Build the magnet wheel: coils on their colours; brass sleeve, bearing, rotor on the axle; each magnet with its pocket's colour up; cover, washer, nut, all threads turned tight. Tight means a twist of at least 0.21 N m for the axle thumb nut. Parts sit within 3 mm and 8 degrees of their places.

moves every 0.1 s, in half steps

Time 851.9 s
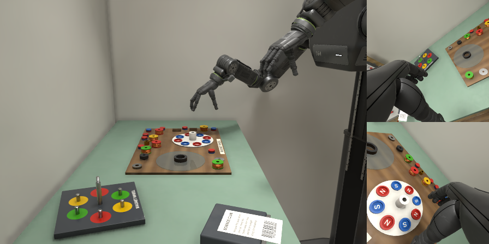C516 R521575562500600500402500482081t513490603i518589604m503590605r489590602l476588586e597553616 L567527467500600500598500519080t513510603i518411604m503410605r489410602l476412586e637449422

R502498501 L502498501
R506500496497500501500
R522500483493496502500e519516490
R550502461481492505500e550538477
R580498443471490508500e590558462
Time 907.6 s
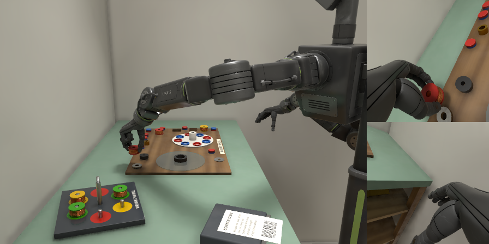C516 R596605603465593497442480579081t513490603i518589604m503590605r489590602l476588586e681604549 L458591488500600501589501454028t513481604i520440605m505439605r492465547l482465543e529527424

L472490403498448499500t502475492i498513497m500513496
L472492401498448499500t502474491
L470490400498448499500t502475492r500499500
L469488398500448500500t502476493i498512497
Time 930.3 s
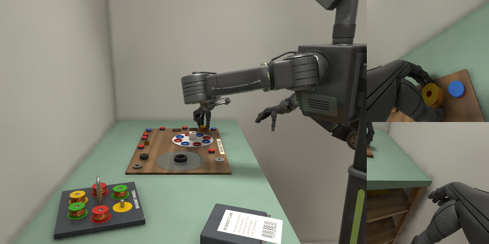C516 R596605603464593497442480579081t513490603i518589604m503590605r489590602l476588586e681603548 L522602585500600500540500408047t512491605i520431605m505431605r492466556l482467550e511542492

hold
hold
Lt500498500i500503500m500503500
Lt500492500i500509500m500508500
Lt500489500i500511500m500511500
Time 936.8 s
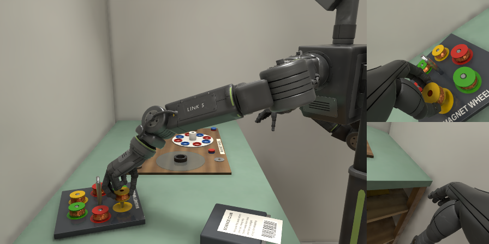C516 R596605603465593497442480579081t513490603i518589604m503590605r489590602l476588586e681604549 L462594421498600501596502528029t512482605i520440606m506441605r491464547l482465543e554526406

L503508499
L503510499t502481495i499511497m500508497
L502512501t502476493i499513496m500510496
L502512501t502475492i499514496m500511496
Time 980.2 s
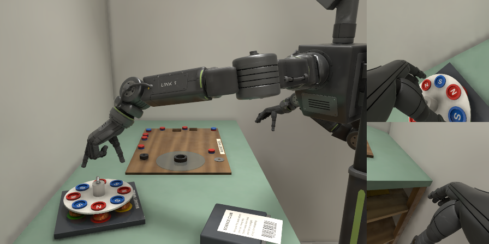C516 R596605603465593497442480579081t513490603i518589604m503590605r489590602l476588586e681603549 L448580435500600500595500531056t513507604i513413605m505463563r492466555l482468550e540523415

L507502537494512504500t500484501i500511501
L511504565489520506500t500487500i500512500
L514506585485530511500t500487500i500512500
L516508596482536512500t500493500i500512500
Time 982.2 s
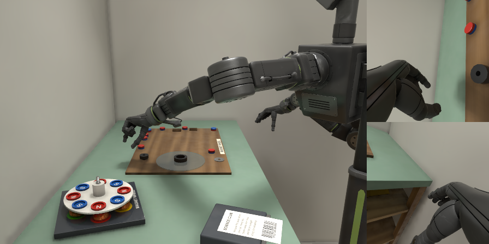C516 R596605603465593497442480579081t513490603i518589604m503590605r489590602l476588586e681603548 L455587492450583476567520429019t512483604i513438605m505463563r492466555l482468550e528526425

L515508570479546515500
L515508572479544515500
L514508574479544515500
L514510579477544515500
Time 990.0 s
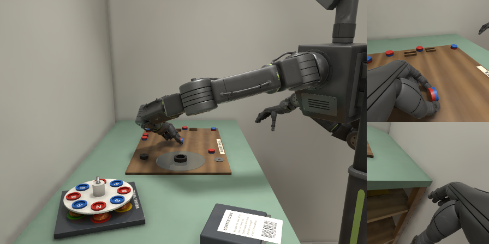C516 R596605603465593497442480579081t513490603i518589604m503590605r489590602l476588586e681603548 L496602541564577504506500400015t513480604i513441606m505462553r492464547l482465543e511543463

Lm500501506r500502503l500501503
Lm500501507r500502505l500502505
Lm500500505r500500504l500501503
Lm500500504r500500503l500500503
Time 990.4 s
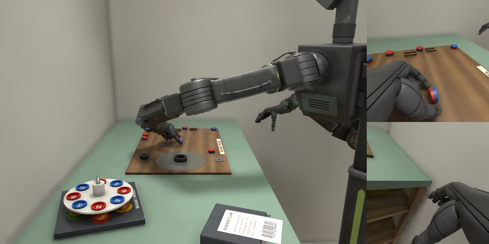C516 R596605603465593497442480579081t513490603i518589604m503590605r489590602l476588586e681603548 L496602541564577504506500400021t513484604i513437606m505464560r492466552l482467547e511543463

Ll500500502
L503498499499500504500r500500502
L504496500499500508500
L506496500499500519500r500500502l501500501
L508494501499500530500
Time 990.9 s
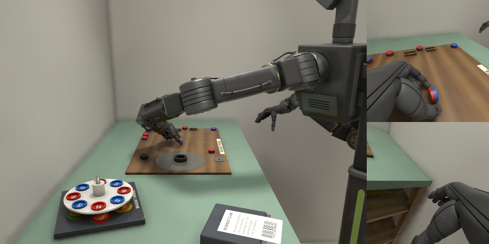C516 R596605603465593497442480579081t513490603i518589604m503590605r489590602l476588586e681603548 L496602541562579503506500400021t513484604i513437606m505464562r492466554l482467549e511542462

L510494502497500540500
L511494500497500546500
L511494500498500549500
L513494501497502551500
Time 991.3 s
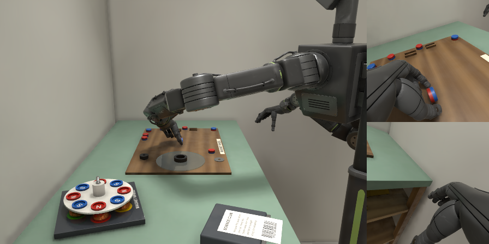C516 R596605603465593497442480579081t513490603i518589604m503590605r489590602l476588586e681603548 L496602541543590502506499400021t513484604i513437606m505464562r492466555l482467550e512538456

L511494500497502551500
L513494501499500551500
L513494501499500551500
L513496501499500551500e504476478
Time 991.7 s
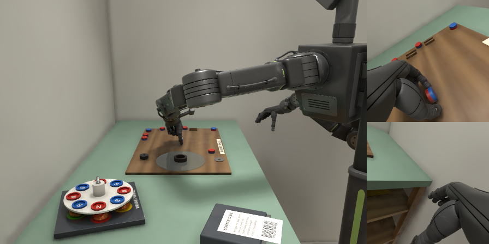C516 R596605603465593497442480579081t513490603i518589604m503590605r489590602l476588586e681603548 L497602541517599500506499400021t513484604i513437606m505464562r492466555l482467550e513535451

L513496501499500551500e505480483
L513496501497500551500e503486486
L513496501497502551500
L513498501497502552500
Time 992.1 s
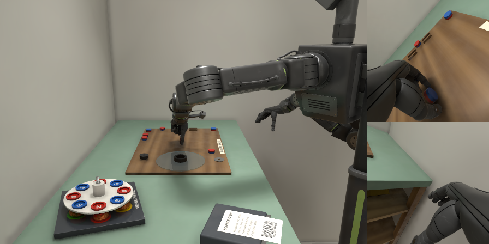C516 R596605603465593497442480579081t513490603i518589604m503590605r489590602l476588586e681603549 L498602540490600499506499400021t513484604i513437606m505464562r492466555l482467550e513533449

L510498502498500553500
L510500502498500553500
L510500502498500553500
L510500502498500553500
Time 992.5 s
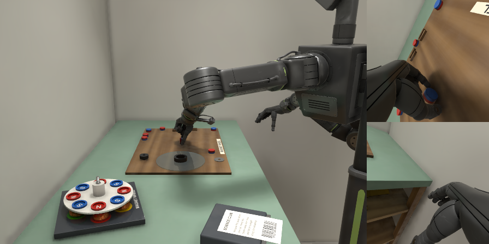C516 R596605603465593497442480579081t513490603i518589604m503590605r489590602l476588586e681603549 L498602541464593497505499400021t513484604i513437606m505464562r492466555l482467550e514534449

L510500502498500553500
L510500502498500553500
L510500502499500551500
L510502502498500549500
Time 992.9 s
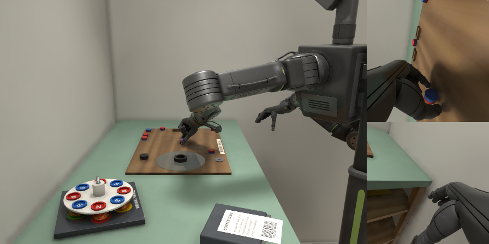C516 R596605603465593497442480579081t513490603i518589604m503590605r489590602l476588586e681603549 L498602541440580496505500400021t513484604i513437606m505464562r492466555l482467550e513537451

L508502501498500542500
L508502501499500534500
L506500500499500523500
hold
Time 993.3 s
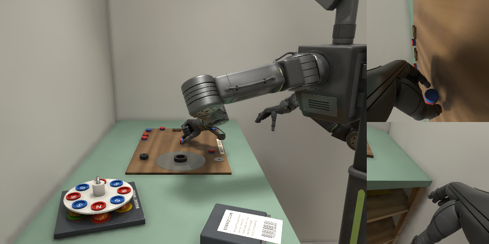C516 R596605603465593497442480579081t513490603i518589604m503590605r489590602l476588586e681603549 L499603541425566496505500400021t513484604i513437606m505464562r492466555l482467550e513541454

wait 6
L503500499
hold
hold
hold
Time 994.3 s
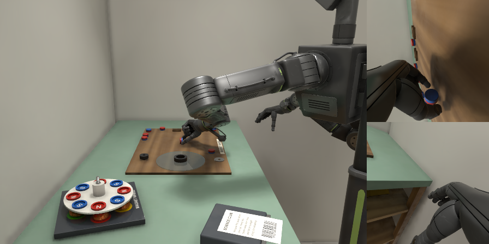C516 R596605603465593497442480579081t513490603i518589604m503590605r489590602l476588586e681603549 L499603541424565496506500400021t513484604i513437606m505464562r492466555l482467550e513541455

L500498500
hold
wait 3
Lt500495500i500506500
hold
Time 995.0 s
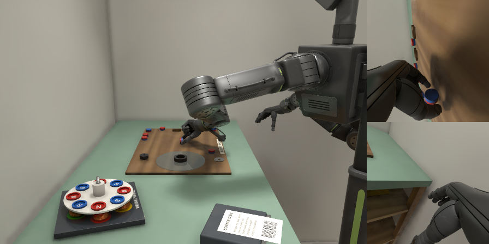C516 R596605603465593497442480579081t513490603i518589604m503590605r489590602l476588586e681603549 L499603541424565496506500400020t513484604i513438606m505464562r492466555l482467550e513541454

Lt500495500i500506500
Lt500496500i500505500
Lt500500499i500502500
Lt501489498i502512497r500500499
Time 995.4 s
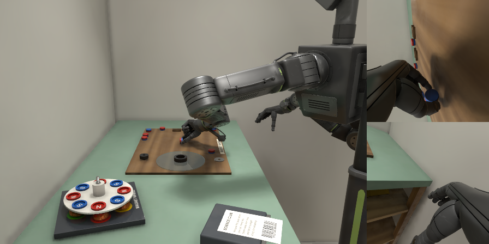C516 R596605603465593497442480579081t513490603i518589604m503590605r489590602l476588586e681603549 L499603541424565496506500400013t513479604i513444606m505464562r492466555l482467550e513541454

Lt502477492i504524490m500500498r500500497l500500498
Lt503469487i505530485m500500497
L501490498t503472489i504527487
L501472496502498501500i503526488m500500497r500500498l501500498
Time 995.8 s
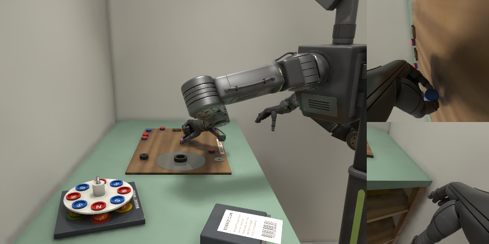C516 R596605603465593497442480579081t513490603i518589604m503590605r489590602l476588586e681603549 L499603541424565496506500400009t512477604i514446605m505464559r492466553l482467548e513541454

L492456482507494498500t504476491i503524490m500500497r500500498
L477448454517484496500t503480493i503520492r500500498l501500498
L462454427524476492500t503484495i503515495m500500497r500500498l500500498
L452466408532470491500t502488497i502512497r500500498
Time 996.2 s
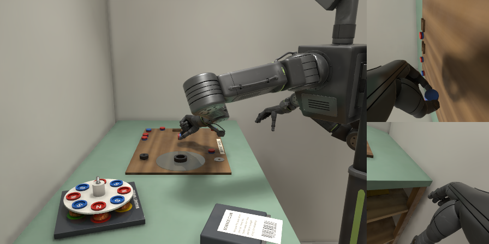C516 R596605603464593497442480579081t513490603i518589604m503590605r489590602l476588586e681603549 L496596536425566495512506401010t513477604i513446605m505464556r492466550l483467546e515538447

L450478403534466490500t501491498i501509498m500500498r500500498l500500498
L452484404535466488500t501492498i501508498m500499498r500499498
L457488408535464488500t501493499i501507498l500499499
L462488412535464488500t501495499i501506498
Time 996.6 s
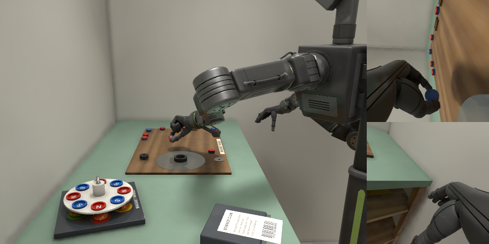C516 R596605603465593497442480579081t513490603i518589604m503590605r489590602l476588586e681603549 L488593521431572495530523407011t513478604i513445606m505463554r492465548l482467544e521533434

L466490416537464489500t500494499m500500501r499499500
L470490417537466489500t500491498i500507498
L473490421537466489500t500487497i501511497l500499500
L475492421534464490500t501483495i502515495m500500499
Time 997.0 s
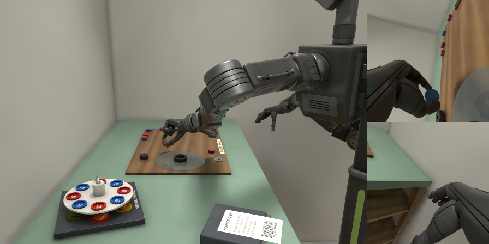C516 R596605603465593497442480579081t513490603i518589604m503590605r489590602l476588586e681603549 L483592509436577497548537420011t513478604i513445605m505463554r491465548l482466544e527528426

L477492422534464490500r500499499
L479492423534464490500l500500499
L479490423535464488500t501486496
L480490425537464489500i502515496e541488462
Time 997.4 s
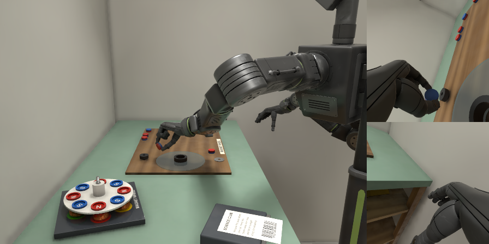C516 R596605603465593497442480579081t513490603i518589604m503590605r489590602l476588586e681603549 L479592497441581500564547439010t513477604i513445605m505463553r491464547l482465543e533525420

L482490426537464489500t501487496i502514496
L482492426537464489500
L484492427535466488500t500489497i502512496
L484492427535466488500t500490498i502511497
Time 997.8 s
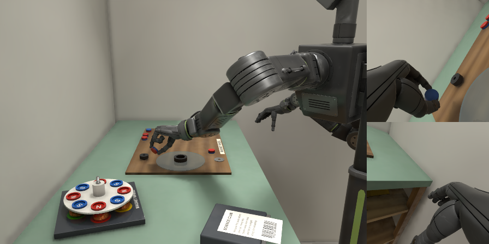C516 R596605603464593497442480579081t513490603i518589604m503590605r489590602l476588586e681603549 L476591486446584506577552462010t513477604i513445605m505463553r491464547l482465543e539524415

L484492427535464488500t500491498i501510498
L484492427535464488500
L484492427535464488500
L484492425537464489500t500493498i501507498
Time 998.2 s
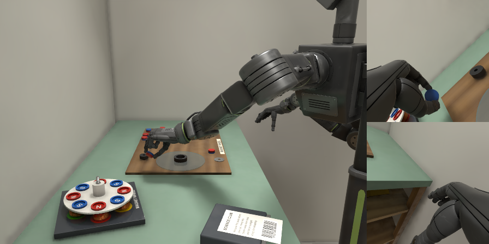C516 R596605603465593497442480579081t513490603i518589604m503590605r489590602l476588586e681603548 L473590475450586512585551487011t513478604i512445606m505463553r491464547l482465543e546522411

L484492425537464489500t500495499i501506498m500500501r500500501l501500501
L485492423536464490500t501496499i501504498m500500502r500501502l501501502
L485492423534464490500t501496499i501503499m500500503r500501503l501501503
L486492421534464490500t501493499i501506499m500500503
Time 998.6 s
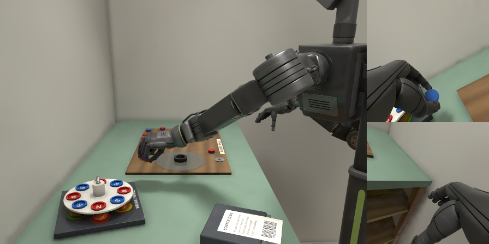C516 R596605603464593497442480579081t513490603i518589604m503590605r489590602l476588586e681603549 L471589463452586520588546513012t513479604i513445605m506463555r491465549l482466544e552522407

L486492421535466488500t500488497i501511497
L485492419535466488500t501482495i502518494m499500500
L483492418535466488500t501481494i503519493m500500498r500500498l500499499
L484492414535464488500t502484496i503516495l500500498
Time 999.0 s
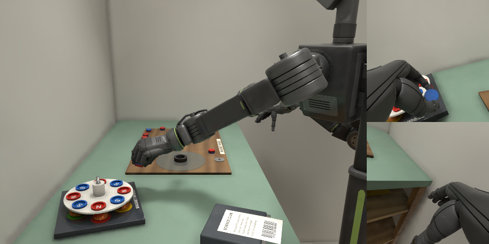C516 R596605603464593497442480579081t513490603i518589604m503590605r489590602l476588586e681603549 L468588451454585527586535536010t512477604i513446605m505463556r491465550l482466545e558522405

L483492412535464488500t501486496i502514496m500500498
L483490407537464489500t501487496i502513496m500499498r500499498l500499498
L480490404537464489500t501489497i501511497l500499499
L480490398537464489500t501491498i501509498
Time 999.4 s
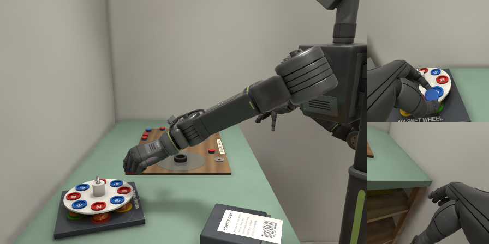C516 R596605603464593497442480579081t513490603i518589604m503590605r489590602l476588586e681603549 L465587437454582534579521558011t512477604i513445605m505462553r492464548l482465543e562520404

L478494392534466490500t501493498i501508498
L477502388532466489500i501507498m500500501
L480514402527472491500t501495499i501506498m500501502r500501501l500500501
L487528430517480494500r500501502l501501502
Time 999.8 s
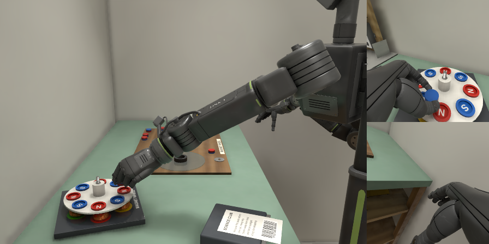C516 R596605603464593497442480579081t513490603i518589604m503590605r489590602l476588586e681603549 L462587421452578541568504573011t513478604i512445605m505462554r492464547l482465543e562518404

L493530463510488497500t501490498i502510498
L500524485t501485496i502514496
Lt502480494i503519494m500499499r500499499l500499499
Lt502483495i503517494r500499498
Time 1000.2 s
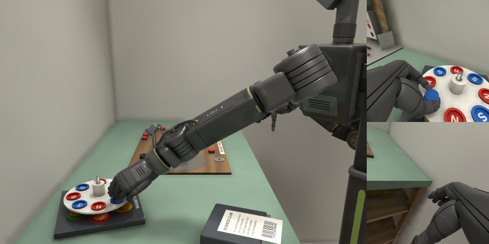C516 R596605603464593497442480579081t513490603i518589604m503590605r489590602l476588586e681603549 L460591416451576542565500576010t513477604i513446605m505463555r492465549l482466545e561520404

L502498501t501486496i502515495
Lt501489497i502512496m500500499l500500499
Lt501490498i501510497
L500500500t501492498i501508498
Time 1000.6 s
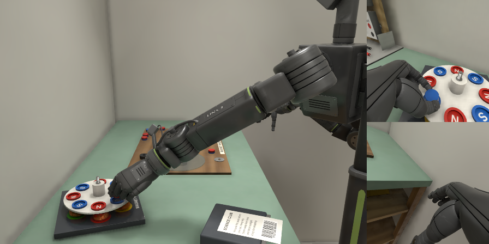C516 R596605603464593497442480579081t513490603i518589604m503590605r489590602l476588586e681603549 L460591416451577541564500577011t513478604i513446605m505462553r492464548l482465543e561520404

L500504500
L499508497498500499500
L499510497i501508498
L500512500m500500501
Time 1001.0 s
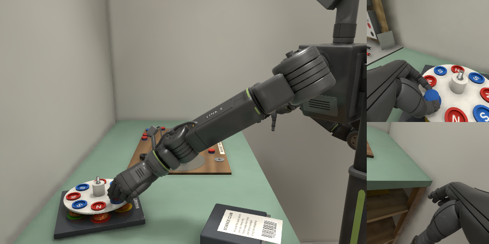C516 R596605603464593497442480579081t513490603i518589604m503590605r489590602l476588586e681603549 L460593416451577541564500576011t513478604i513445605m505462553r492464547l482465543e560521404

L502512501l500500501
L501510503r500500501
hold
hold
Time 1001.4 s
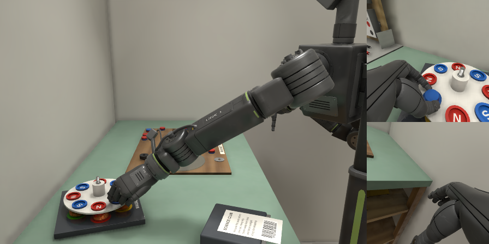C516 R596605603464593497442480579081t513490603i518589604m503590605r489590602l476588586e681603549 L460594416451577541564501576011t513478604i512445605m506462554r492464548l481465544e560522404

L502500501
hold
hold
Lt500495499i501506499
Lt500499500i500501500
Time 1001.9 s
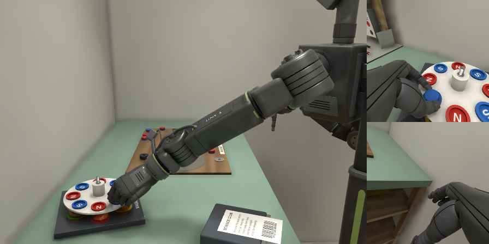C516 R596605603464593497442480579081t513490603i518589604m503590605r489590602l476588586e681603549 L460595416451577541564501576011t513478604i513445606m506462554r492464548l481465544e560523404

Lt500501500i500499500
Lt500501500i500499500
Lt500502500i500498500
Lt500502500i500497500
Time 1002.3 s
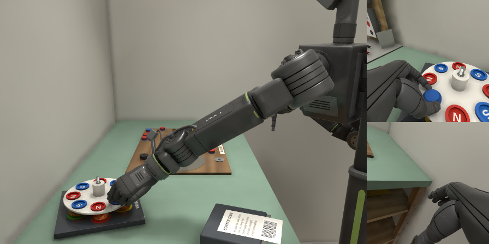C516 R596605603464593497442480579081t513490603i518589604m503590605r489590602l476588586e681603549 L460595416451577541564501577014t513480605i513444606m505462554r492464548l481465544e560523404

Lt500506500i500493500m500500502r500500501l500500501
Lt500504500i500493500m500501504r500502503l500501503
Lt500503500i500496500m500500505r500501503l500500503
Lm500500505r500503503l501501504
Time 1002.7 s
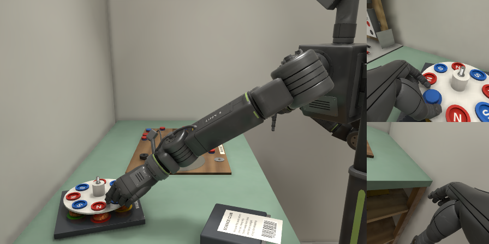C516 R596605603464593497442480579081t513490603i518589604m503590605r489590602l476588586e681603549 L460595416451577541564501577021t513484605i513437606m505463557r492465551l481466546e560523404

L502492501t500499500i500501500m500500504r500502503l501501502
L502476501m500501503r500501503l501501502
L503456510497502501500l500501502
L505434532492508503500
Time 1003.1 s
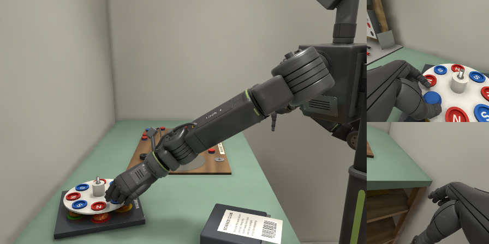C516 R596605603465593497442480579081t513490603i518589604m503590605r489590602l476588586e681603549 L460592416451577541564501576020t513484605i513438606m506464562r492467554l482467549e560521404

L507426565485516505500m500500501r500499501
L512444601476524508500
L514470628471530508500e487494506
L515490643466534510500
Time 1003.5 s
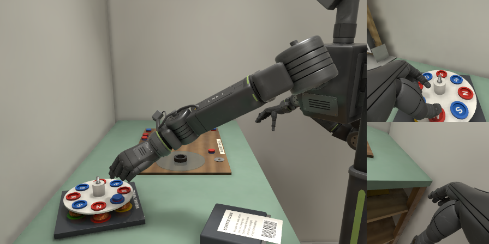C516 R596605603464593497442480579081t513490603i518589604m503590605r489590602l476588586e681603549 L461584428453580537572510569020t513483605i513438606m506464562r492466555l482467550e561516404

L512500644465534512500
L514502641465536512500
L514502634465536512500
L514502628463536511500
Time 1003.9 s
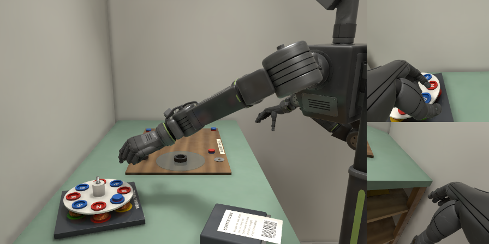C516 R596605603465593497442480579081t513490603i518589604m503590605r489590602l476588586e681603549 L463584449454584530582526551020t513483605i513438606m506464562r492466555l482467550e554518407

L514504624463536511500
L513504619463536511500
L513504615463536511500
L512504612463536511500
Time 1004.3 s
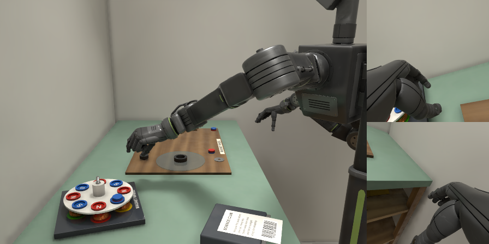C516 R596605603465593497442480579081t513490603i518589604m503590605r489590602l476588586e681603549 L465585468454586522587539529020t513483605i513438606m506464562r492466555l482467550e545520411

L513504610463536511500
L513504608463536511500
L514504606463536511500
L512504606463536511500
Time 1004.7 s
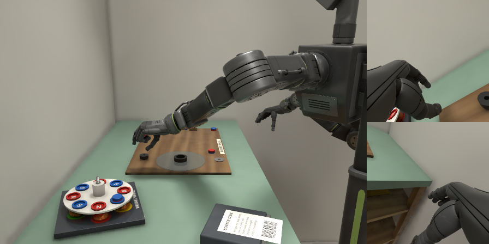C516 R596605603465593497442480579081t513490603i518589604m503590605r489590602l476588586e681603549 L466586484453587513588547503020t513483605i513438606m506464562r492466555l482467550e535523418

L513504604464536510500
L513504604464536510500
L514502602463536511500
L513502604465536512500
